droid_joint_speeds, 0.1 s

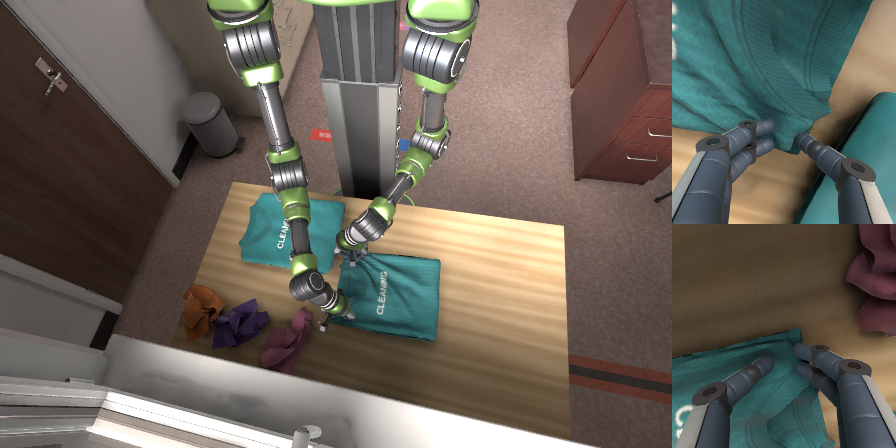R joints -22 22 66 36 -69 114, 572 44 803, 0 0 -100, -16 -99 -1, 21, tips 0 -19 145, 12 18 147, -12 19 146. L joints -22 -14 109 33 -72 123, 367 43 804, 0 0 -100, 25 -97 0, 21, tips 0 19 145, 12 -19 146, -12 -18 147. Torso joints 665. Base. Camera 822 232 2022, -41 -20 -89, -22 97 -11

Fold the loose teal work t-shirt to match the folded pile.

[0.00, -0.02, 0.01, 0.00, 0.01, 0.00, 0.89, 0.000, 0.012, 0.000, 0.000, -0.014, 0.001, 0.000, -0.017, 0.000, -0.01, -0.01, 0.00, -0.01, 0.02, 0.01, 0.89, 0.000, -0.020, 0.000, 0.000, -0.019, 0.000, 0.000, 0.019, 0.000, 0.000, 0.000, 0.000, 0.00]
